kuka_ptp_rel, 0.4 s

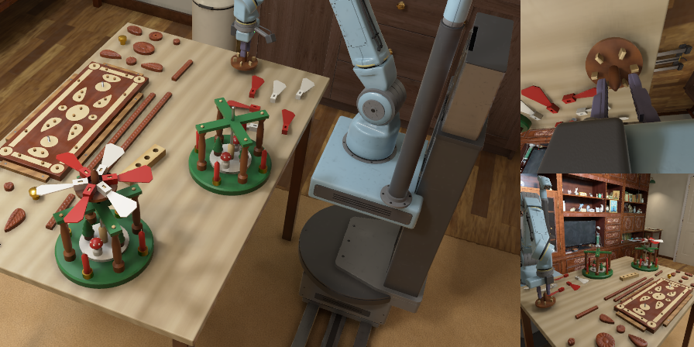R joints 10 26 -4 107 -12 55 -31, 522 -102 67, 0 0 -100, 3 -100 0, 28. Torso joints 373. Base. Camera -42 1494 1163, 20 -69 -69, -93 -35 8

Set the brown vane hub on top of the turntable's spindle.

PTP_REL {A1 0.42, A2 0.84, A3 0.04, A4 0.50, A5 0.57, A6 -1.59, A7 0.00}
